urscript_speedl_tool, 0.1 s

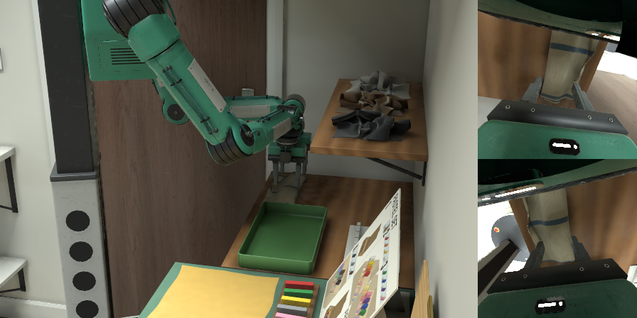R 141 770 1842, 0 100 0, 97 0 -24, 55. L 169 769 1945, 1 100 -1, -97 1 23, 62. Base. Camera 1629, 0 35 94, 100 1 0

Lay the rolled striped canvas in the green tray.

speedl(in_tool([0.005, 0.012, 0.019, 0.00, 0.00, 0.00]), a=5) # right
rq_move(93) # right
speedl(in_tool([-0.006, -0.009, 0.019, 0.00, 0.00, 0.00]), a=5) # left
rq_move(90) # left
set_base([0.000, 0.000, 0.00])
